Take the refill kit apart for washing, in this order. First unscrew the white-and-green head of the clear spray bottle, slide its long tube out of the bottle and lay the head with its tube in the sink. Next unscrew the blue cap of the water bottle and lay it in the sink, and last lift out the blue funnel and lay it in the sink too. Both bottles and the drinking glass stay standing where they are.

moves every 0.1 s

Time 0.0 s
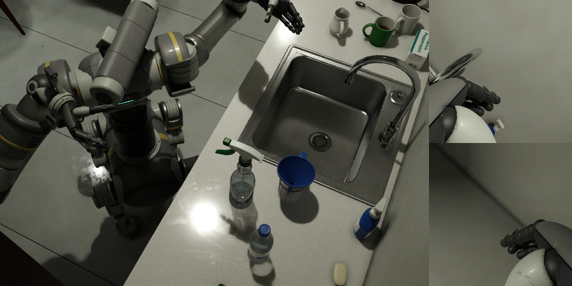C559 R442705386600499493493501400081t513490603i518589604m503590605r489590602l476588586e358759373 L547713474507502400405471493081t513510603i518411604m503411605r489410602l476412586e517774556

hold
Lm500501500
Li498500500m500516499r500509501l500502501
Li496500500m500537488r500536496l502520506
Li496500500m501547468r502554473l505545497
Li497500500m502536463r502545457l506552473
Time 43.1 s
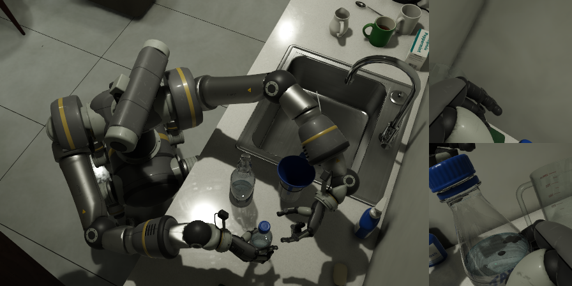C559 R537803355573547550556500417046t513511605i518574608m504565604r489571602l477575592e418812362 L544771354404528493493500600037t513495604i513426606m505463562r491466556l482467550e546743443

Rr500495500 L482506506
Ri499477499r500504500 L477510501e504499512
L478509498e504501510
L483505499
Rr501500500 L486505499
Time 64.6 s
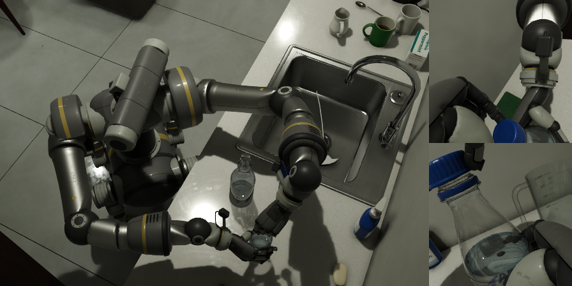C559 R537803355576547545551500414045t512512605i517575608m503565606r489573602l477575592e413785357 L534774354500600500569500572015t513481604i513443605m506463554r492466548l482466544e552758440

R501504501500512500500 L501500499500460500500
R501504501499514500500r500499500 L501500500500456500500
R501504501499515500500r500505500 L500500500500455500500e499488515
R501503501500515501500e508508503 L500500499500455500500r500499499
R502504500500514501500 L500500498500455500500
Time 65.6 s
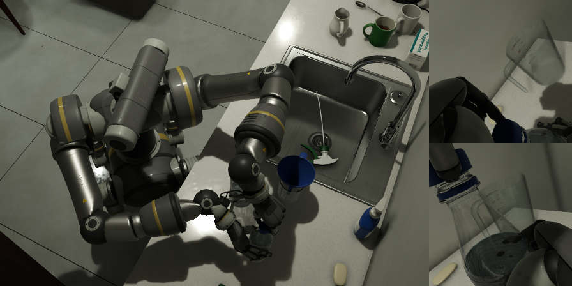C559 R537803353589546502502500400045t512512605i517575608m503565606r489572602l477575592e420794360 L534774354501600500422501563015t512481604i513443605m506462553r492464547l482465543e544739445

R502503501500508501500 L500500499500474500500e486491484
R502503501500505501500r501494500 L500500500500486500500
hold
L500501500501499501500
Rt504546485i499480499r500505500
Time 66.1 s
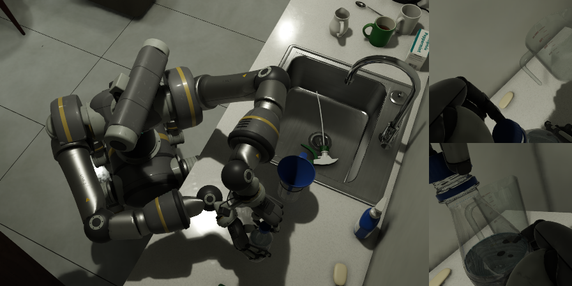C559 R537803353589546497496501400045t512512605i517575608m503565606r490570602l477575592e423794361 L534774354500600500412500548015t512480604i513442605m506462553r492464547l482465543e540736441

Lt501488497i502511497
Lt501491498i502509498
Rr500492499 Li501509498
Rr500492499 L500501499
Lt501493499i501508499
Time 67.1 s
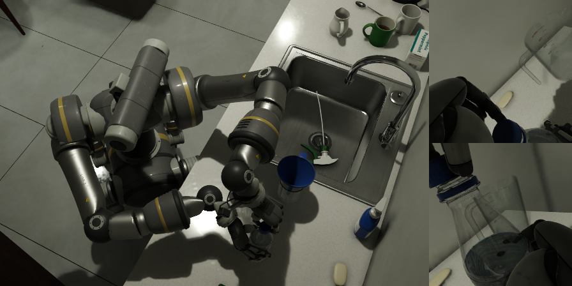C559 R537803353589546497496501400045t512512605i517575608m503565606r490572602l477575592e423794361 L534774354500600500412500548016t512481604i513441605m506462553r492464547l482465543e540736440

Lt500499500i500500501
Rr500504500 Lt500501500i500499500
hold
Lt500501500i500500499
Rr500496500 Lt501502500i501499500
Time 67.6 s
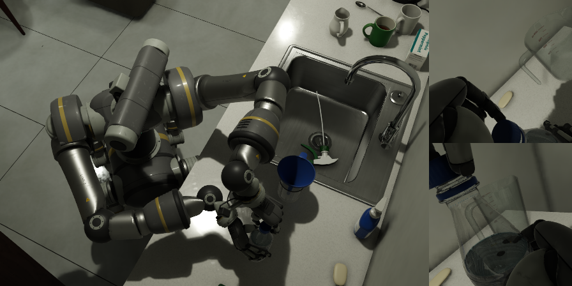C559 R537803353588546497496501400045t512512605i517575608m503565606r490574602l477575592e423794361 L534774354500600500412500548019t511482604i513439605m506462553r492464547l482465543e540736440

Rr500492500 Lt501505500i501495500
Lt501507500i500493500m500501504r500502502l500500502
Rr500504500 Lt500505500m500500505r500502505l500501503
Li499497500m500500505r500501504l501502505
Lt500501500m500500505r500500503
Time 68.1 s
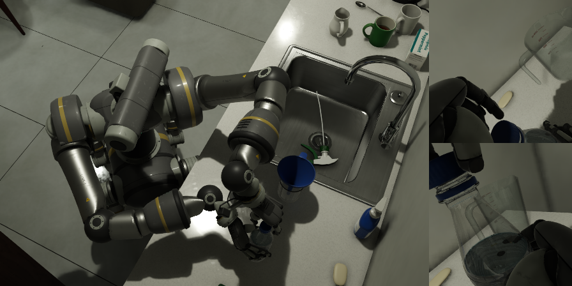C559 R537803353588547497496500400045t512512605i517575608m503565606r490573602l477575592e423794361 L534774354500600500412500548028t512488604i513432605m506463558r492466551l482466547e540736440

Rr500497500 Lm500501504r500500502l500500502
Rr500492500 L500500499500505500500m500501503l500500501
L500500500500514500500r500500502l500500501
R501503500499498501500i500480499r500504500 L501501500500526500500m500500501l500501502
R501503500499495501500 L501501500500537500500r500500502l500500501
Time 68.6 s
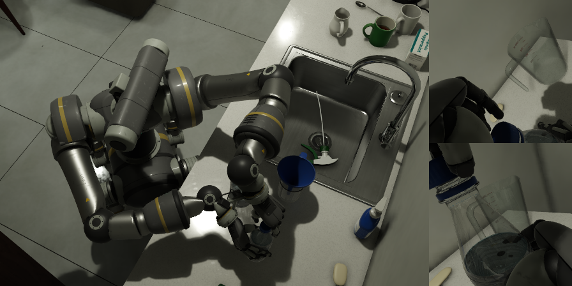C559 R537803353588547499499500400045t512512605i517575608m503565606r490571602l477575592e423794361 L534774354500600500430500571028t512489604i513432605m506464562r492466554l482467549e543739444

R500503500500492500500 L500501500500543501500l500500501
R500503499501489500500r500496500 L500501499500544501500
R501503500500487501500r500492499 L501501499500544500500
R501503500500486501500 L501500500500545500500e513523501
R501504500500486501500i499480499r500504500 L501500500500545500500
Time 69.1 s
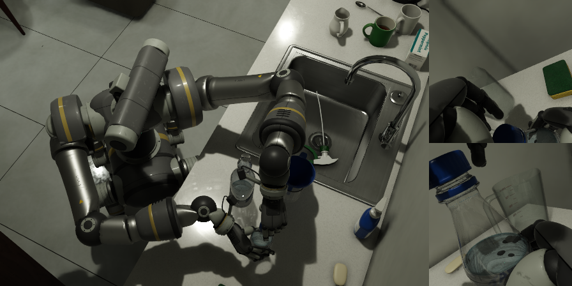C559 R537803354587547518520500402045t512512605i518575608m504565606r490570602l477575592e418794359 L534774354500600500506500600028t512489604i513432605m506464562r492466555l482467550e553751450

R500504500500486501500 L500501499500545500500
R499503501500486501500 L500500500500545500500
R500504500501486501500i499481500r500497500 L500500500500545500500
R500504501501486501500r500492500 L500501499500540500500
R500504501500485501500e496482499 L500501499500531500500
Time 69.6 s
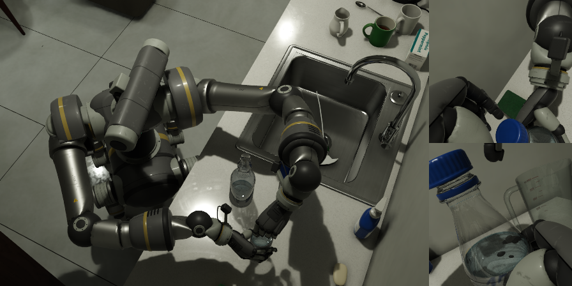C559 R537803355579547540545500411045t512512605i517575608m504565606r490570602l477575592e414789357 L534774354500600500576500566028t512489604i513432605m506464562r492466555l482467550e552757441

R500504501500487501500t504546485i499480499r500504500e498481500 L500500500499520500500
R499503500500491501500e499485500
R499503500500494500500
Rr500494500
hold
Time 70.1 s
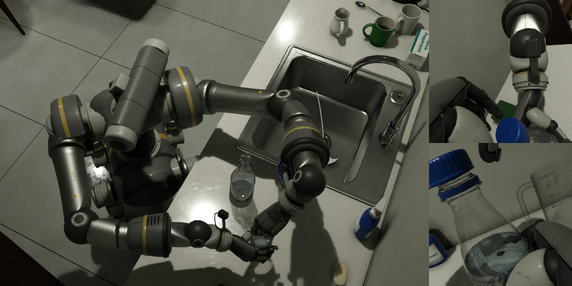C559 R537803355574546549556499417045t513512605i517575608m504565606r490571602l477575592e413783357 L534774354500600499583501556028t512489604i513432605m506464562r492466555l482467550e551757437

hold
Rr500505500
Lt500498500i500502500
L500501500t500495500i500505500
Rr500492499 Lt500491500i500508500
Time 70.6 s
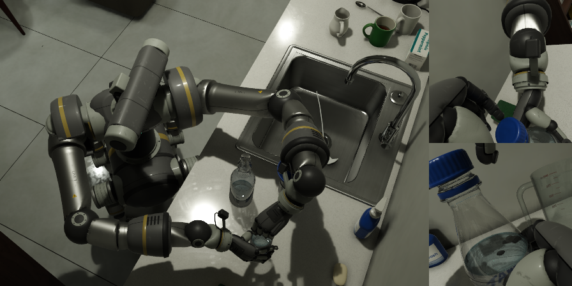C559 R537803355574546549556499417045t513512605i517575608m504565606r490574602l477575592e413783357 L534774354500600499583500556024t512486604i513435605m506464562r492466555l482467550e551757437

Rr500492499 L499500500t500489500i500510500
L498500501t500498500i500503500
Rr500505500 Lt501493498i501507498m500500499r500500499l500500499
R500503500 Lt502487496i502513496m500500497r500500497l500500498
Lt502482495i502516495l501500498
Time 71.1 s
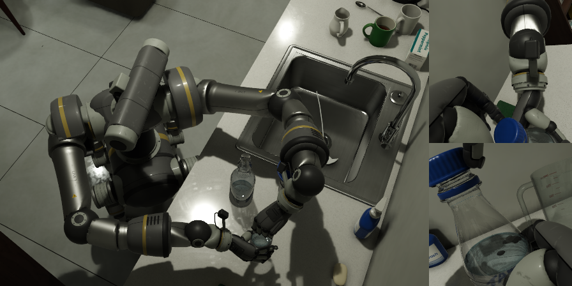C559 R537803355574546549556499417045t513512605i517575608m504565606r490574602l477575592e413783357 L533774354500600499583500556015t512481604i513443605m506464560r492466553l482467549e551757437

Ri500481500r500495500 L499500500501499500500i502514496m500500497l501500498
R500504499500503502500r500492500 L499500500501491500500t503482496i502516496m500500497r500500498l501499498
R500504499500506502500e501502500 L499500500500481500500r500500498l500500498e506501514
R500504500500510501500i500480499r500504500e501508500 L500500500500469500500i502515496m500500497r500500498l500500498
R500504499500513501500e502514500 L500500500500459500500
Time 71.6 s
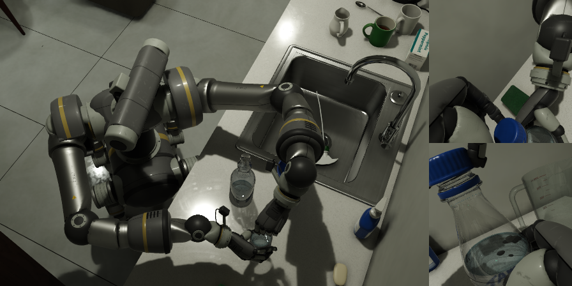C559 R537803355578547541546499411045t513512605i517575608m504565606r490571602l477575592e413785357 L533774354500600500558499582014t511480604i513443605m506464556r492466550l482467546e553757443

R500503499500514501500 L499500500500455500500m500500497r500500498l500500498
R501503499500514501500i500481500r500496500 L499500500500455500500
R501503499500514501500i500481500r500492500 L500500499499455500500
R501503499500514501500i500481500r500494500 L499500499499455499500t504483495i502516495m500499499r499499499l500499499e491480505
R502503499500514501500i500480499r500504500 L499500500500455499500
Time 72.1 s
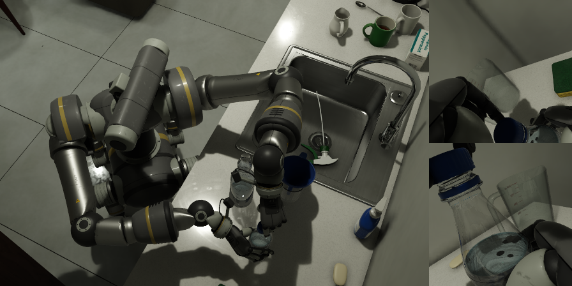C559 R536803354586547520522500402045t513512605i517575608m504565606r489570602l477575592e415791358 L533774354500600500477500597014t511480604i512442605m506463553r492466548l482466544e551748451

R502503499500514501500 L499499499500455500500
R501503499500514500500 L499499499499454500500e480477484
R501503500500514500500r500496500 L499499499500456499500t504485496r500499499l500499499
R502502500499511501500r500492499 L500500499500464499500
R502502500499508501500r500494500 L500499500499474500500
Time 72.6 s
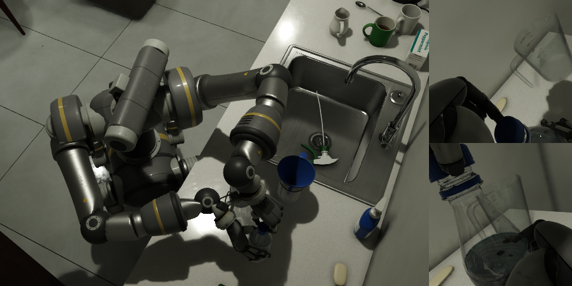C559 R536803353589546500499500400045t514512605i517575608m504565606r489569602l477575592e421793360 L533774354500600500416500555014t514479604i512442605m506463553r491465547l482465543e541737443

Rt502546485r500505500 L500500500500486500500
Lt501485496r500499500
hold
Rr500494500
L500500500
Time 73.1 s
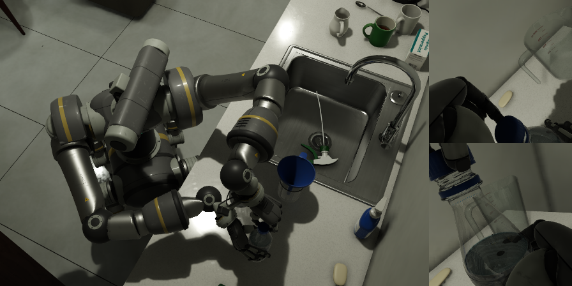C559 R536803353589546498497500400045t513512605i517575608m504565606r489571602l477575592e422793360 L533774354500600500412500548014t514479604i512442605m506463553r492464547l482465543e539735441

L500497499
Rr500505500 L500493499t500485496i503517495
hold
hold
Rr500494499
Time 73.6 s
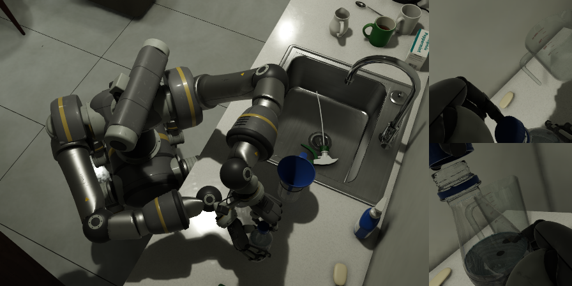C559 R537803353589546498497500400045t513512605i517575608m504565606r489574602l477575592e422793361 L533772354500600501412500548014t513479604i513442605m506463553r492464547l482465543e538734441

hold
L501498500
Rt501546485r500505500 L502491501500500499500
L505484504501500498500
L517486513505499492500
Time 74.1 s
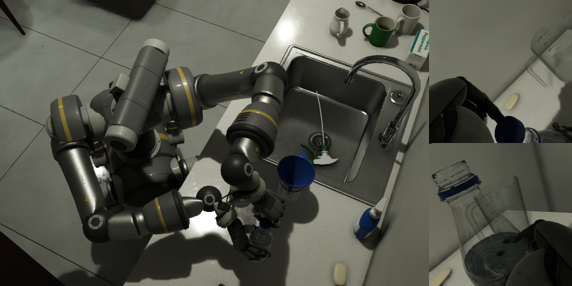C559 R537803353589546498497500400045t513512605i517575608m504565606r489574602l477575592e422793361 L535767356503600502412502548014t512479604i513442605m506463553r492464547l482465543e538733442

Rr500497500 L531493522509499485500
Rr500491500 L539501527512500481500e507501515
L541507529514501480500
Rr500504500 L542510530517502481500
L541510530518502482500
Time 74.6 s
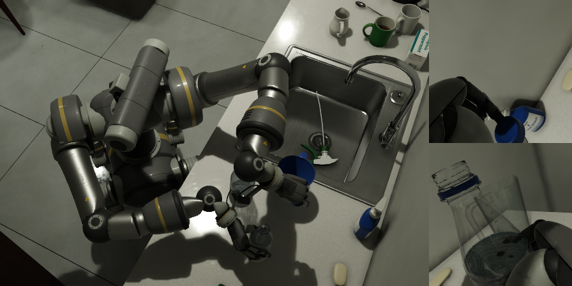C559 R537803353589546498497500400045t513512605i517575608m504565606r489571602l477575592e422793361 L558769373537589527417519552014t512479604i513442605m506463553r492464547l482465543e541733450

R500503499500499501500 L540510530520503484500
R500503499500496501500r500498500 L539510530522504486500
R500503499499494501500r501491500 L537510531523505488500
R501503500499492501500r500492500 L534509532524506490500
R501503500500491501500r500503500 L531509533525507493500
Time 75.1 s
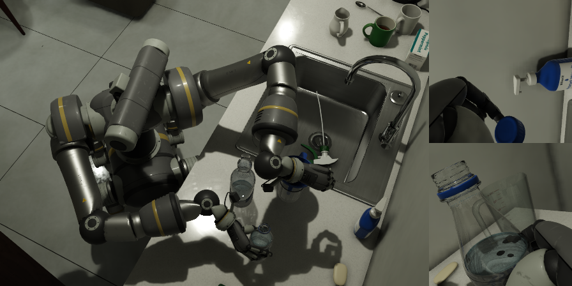C559 R537803353588546506507500400045t513512605i517575608m504565606r490569602l477575592e420793360 L579773391559559554427511567014t512479604i513442605m506463553r492464547l482465543e545737459

R500503499500490501500 L529509533525507496500
R500503500500490501500 L526510534525507499500
R500503500500491501500r500499500 L522510535525507502500
R500503500500491501500r500494500 L519511535525508506500
R500503500499490501500 L516512535524509509500
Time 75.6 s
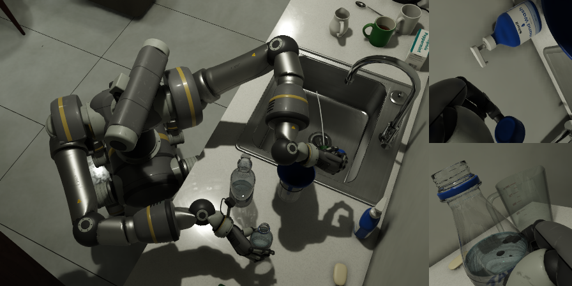C559 R537803354586547522524500403045t512512605i517575608m504565606r489570602l477575592e416792358 L592778411567532566439474575014t512479604i513442605m506463553r492464547l482465543e550742474

R500503500499490501500r500502500 L514514534522509511500
R500503500500491501500i500480499m500487496r500504500 L511516532521509514500
R500503500500491501500 L508518531519509517500
R500503500500490501500i500481499r500498500 L505520530516509519500
R500503500500490501500m499488497r500492500 L502521528513508521500
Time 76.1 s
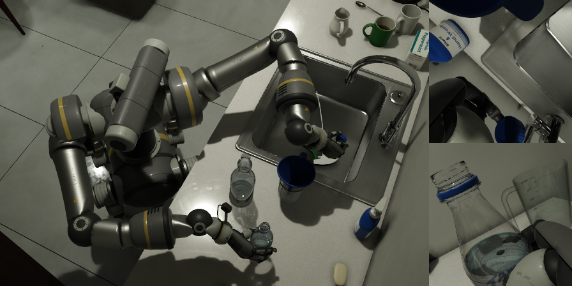C559 R537803355580547537541500409045t512512605i518575608m504565606r489572602l477575592e414789357 L596787429570531564467434568014t512479604i513442605m506463553r492464547l482465543e552752491

R500503500500491501500 L500522527511508522500
R499504500500491501500m499487496r500504500e498485500 L498522526508508524500
R499503500499491501500 L495522525506508525500
R500503500499493501500 L493523523503508525500
R500503499500495500500t503545485r500494499 L492524521501508525500
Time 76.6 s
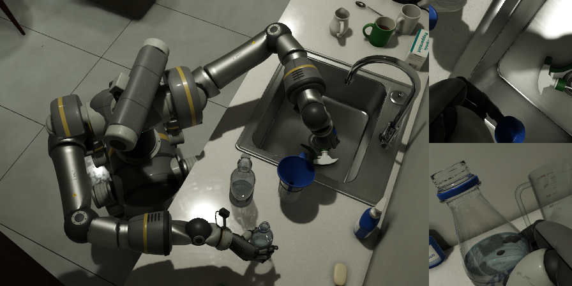C559 R537803356574547548554500416045t512512605i518575608m504565606r489574602l477575592e413782357 L593801442561555558512422561014t512479604i513442605m506463553r492464547l482465543e550757503

R499502499 L490524520499508525500
R499500499 L488525519498509525500
Rt503546485r500504500 L486528518496510524500
L485530518494510524500
L483532519492510523500
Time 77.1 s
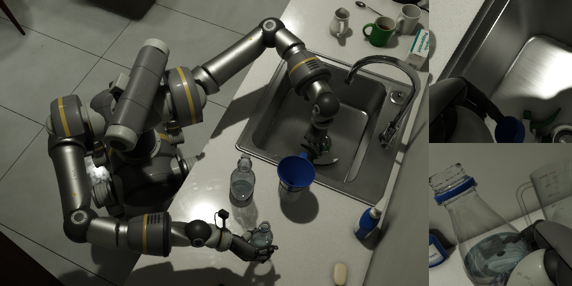C559 R537803355574547549556500417045t511512605i518575608m504565606r489573602l477575592e413781357 L585817452538582543556443560014t512479604i513442605m506463553r492464547l482465543e546760511

Rr500497500 L482536520491511522500t500485496
Rt505545486r500492500 L480539521489511521500
Rr500495500 L478541521487510520500
Rt506546485i499480499r500504500 L476542522485509518500
L475543523485508515500
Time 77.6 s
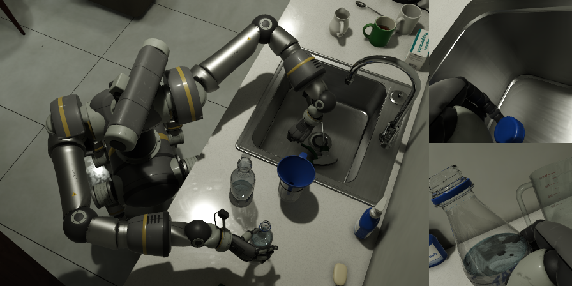C559 R537803355573547549556500417045t510512605i518575608m503565606r489572602l477575592e413781357 L572840463510598515581483556014t511479604i513442605m506463553r492464547l482465543e541765520

L476545520486506512500
Rt507545486m500488497r500493500 L479546516487505509500
L488543510492503505500
L496537504
Rt507546485i499480499m500487496r500504500 L499527501
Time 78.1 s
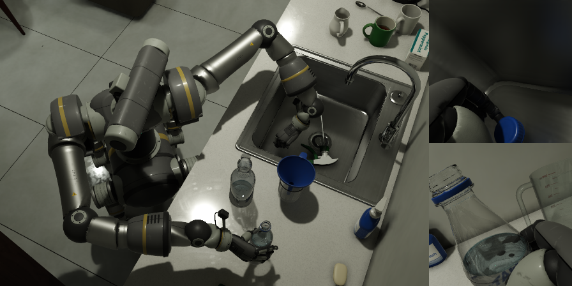C559 R537803355573547549556500417045t511512605i518575608m503565606r489570602l477575592e413781357 L564862468500600500585500552014t511479604i513442605m506463553r492464547l482465543e541773522

L500518500
L500514500
Rm500488497r501495500 L500512500
Rr501492500 L500507500t503484496
hold
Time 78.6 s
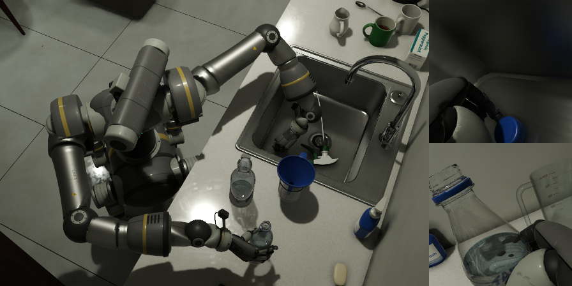C559 R537803355573547549556500417045t511512605i518575608m503565606r490570602l477575592e413781357 L564868468500600500586500552014t511479604i513442605m506463553r492464547l482465543e544775520

Rt507546485i499480499r500504500
hold
Rt505536491i499485500m500490497r500503500 Lt501488497i502513497
Rt501512499i500495500m500497499r500499500 Lt500496499i500504499
Rt499500500i500501500m500501500r500497500 Lt500501500i500499500
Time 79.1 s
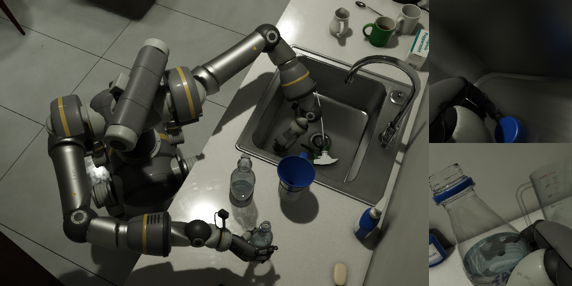C559 R537803355573547549556500417048t512510605i517576608m503566606r490573602l477575592e413781357 L564868468500600500585500552015t512480604i513441605m506463553r492464547l482465543e544775520

Rt499500500l500501500
Rt500502500m500501500r500499500l500502499 Li500499500
Rt500502500i500499500r500501500 Lt500501500i500499500
Rt500501501m500503500r500503500l500504499 Lt500503500i500497500
Rt501495501i500502500m500508500r500509500l500505498 Lt500508500i500493500m500501503r500501502l500501502
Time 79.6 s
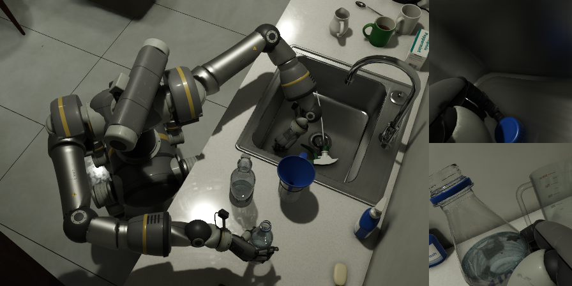C559 R537803355573547549556500417058t511503605i518579607m503569606r490573602l477576591e413781357 L564868468500600500585500552020t512483604i513439605m506463553r492464547l482465543e544775520

Rt501489500i500506499m500515499r500514500l500510496 Li500491500m500500505r500502503l500501503
Rt502486497i500510497m500518499r500515500l499511495 Lt501505500i500492500m500500505r500502505l501502505
Rt501487496i500510497m500515499 Li500494500m500500505l500501503
Rl499505497 Lm500500504l500500503
Rt500497499i500502499 Li500499500m500500503r500500502l500500501
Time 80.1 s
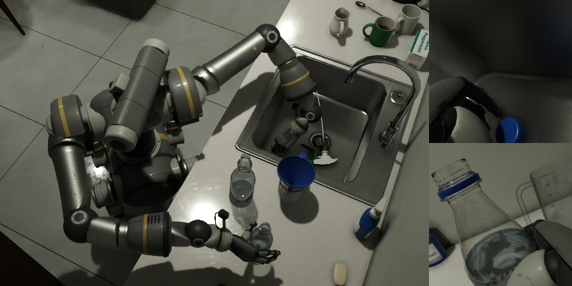C559 R537803355573547549556500417081t513486602i518591604m503590605r490590602l476586587e413781357 L564868468500600500586500552030t513489604i513429605m506463561r492466552l482466548e544775520

Rt500502501 Li500503500l500500501
Lm500500501r500500502l500500501
Rt500503501 Li500503500r500500502
hold
Ll501501501
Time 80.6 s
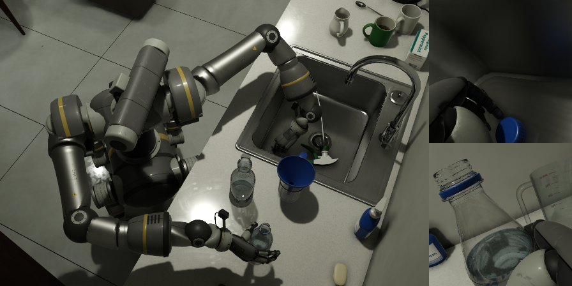C559 R537803355573547549556500417081t513490603i518590604m503590605r490590602l477585587e413781357 L564868468500600500585500552029t513489604i513432605m506463562r492466555l481466549e544775520

hold
Ri500499500
hold
hold
hold
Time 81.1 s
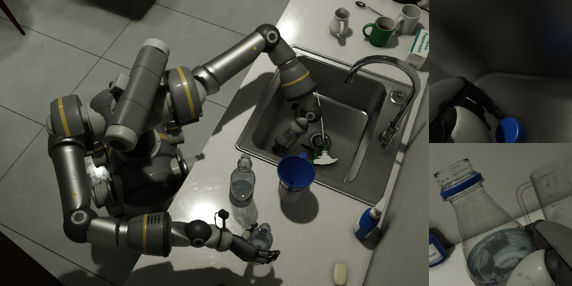C559 R537803355573547549556500417081t513490603i518589604m503590605r490590602l477586587e413781357 L564868468500600500585500552029t513489604i513432605m506463562r492466555l482467550e544775520

Ri500499500
Ri500497501
Ri500496501
Ri500495502
Ri500495502
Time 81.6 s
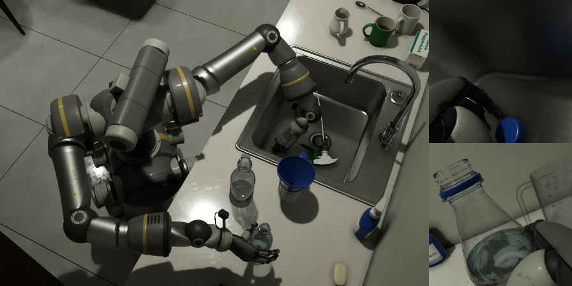C559 R537803355573547549556500417081t513490603i518585605m503590605r490590602l476586587e413781357 L564868468500600500585500552029t513489604i513432605m506463562r492466555l482467550e544775520

Ri500495501
Ri500495501l500502499
hold
hold
hold
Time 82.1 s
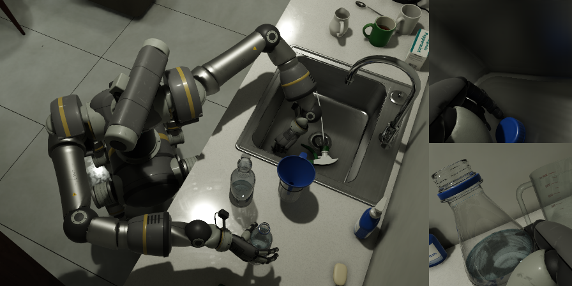C559 R537803355573547549556500417081t513489603i518580606m503590605r490590602l476588586e413781357 L564868468500600500585500552029t513489604i513432605m506463562r492466555l482467550e544775520

Ri499499500
Li500501500
hold
hold
Rt500501499
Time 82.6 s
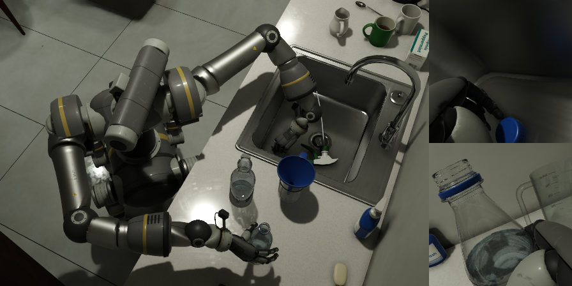C559 R537803355573547549556500417081t513489603i517580606m503590605r490590602l476588586e413781357 L564868468500600500585500552029t513489604i513432605m506463562r492466555l482467550e544775520

Rt500502500
Rt500504500
Rt500504501i501499501
hold
hold
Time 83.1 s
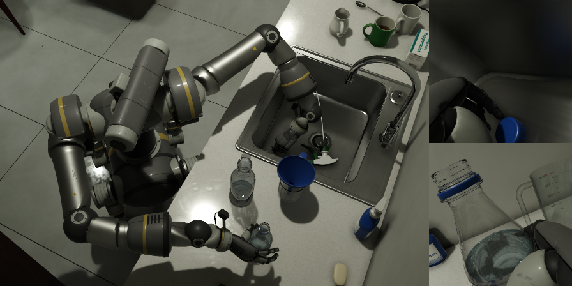C559 R537803355573547549556500417080t513493603i518581606m503590605r490590602l476588586e413781357 L564868468500600500586500552029t513489604i513433605m506463562r492466555l482467550e544775520

Ri500498500
hold
Ri500499500
Ri500501500
Rt501500500
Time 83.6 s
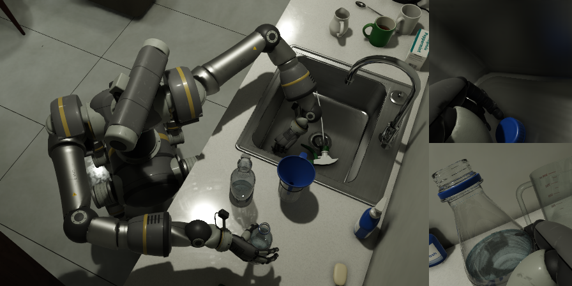C559 R537803355573547549556500417079t513493603i517581606m503590605r490590602l476588586e413781357 L564868468500600500585500552029t513489604i513433605m506463562r492466555l482467550e544775520

Ri500501500
Li500499500
hold
hold
Ri500500499
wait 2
Ri500501500 Li500500501
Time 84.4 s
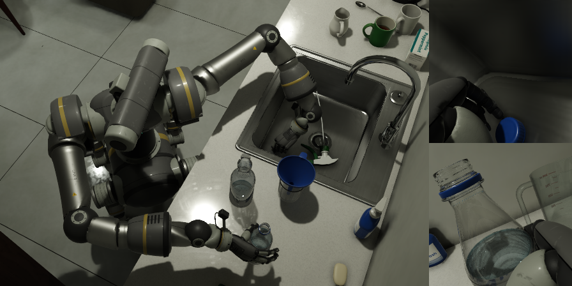C559 R537803355573547549556500417080t514493603i518582605m503590605r490590602l476588586e413781357 L564868468500600500585500552029t513489604i513432605m506463562r492466555l482467550e544775520

Ri500499501 Li500501500
Ri500498501
hold
Rt499500500i500498500
hold
